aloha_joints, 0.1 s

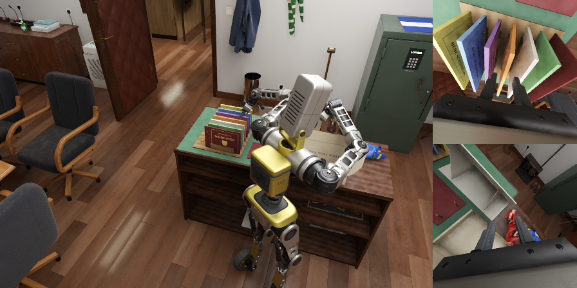R joints 87 -11 -70 62 -115 69 151, 530 212 1130, 39 51 -77, 88 4 47, 42. L joints 104 7 103 101 -115 -48 29, 223 629 1022, -29 37 -88, -79 -61 0, 34. Torso joints 466. Base. Camera -799 -767 2170, 39 67 -63, 85 -52 -2
[1.810, 0.128, 1.795, 1.762, -2.006, -0.841, 0.514, 0.31, 1.516, -0.187, -1.214, 1.086, -2.008, 1.203, 2.627, 0.38, 0.466, 0.000, 0.000, 0.000]

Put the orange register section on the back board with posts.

[1.786, 0.214, 1.852, 1.721, -1.975, -0.779, 0.483, 0.31, 1.518, -0.188, -1.212, 1.085, -2.007, 1.205, 2.626, 0.38, 0.465, 0.000, 0.000, 0.000]
